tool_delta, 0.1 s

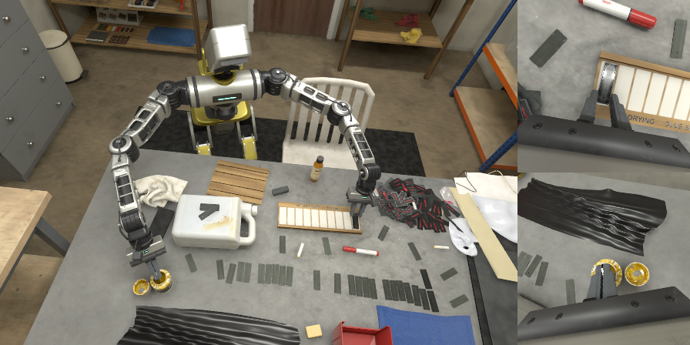R -288 1047 337, 27 81 -52, -89 0 -46, 1. L 447 1119 621, -3 95 -30, -100 -1 7, 23. Base. Camera 1848, 4 81 59, 100 -4 0

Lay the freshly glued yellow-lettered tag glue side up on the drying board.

R490499515500501499499 L499500502501501499515 B500500500
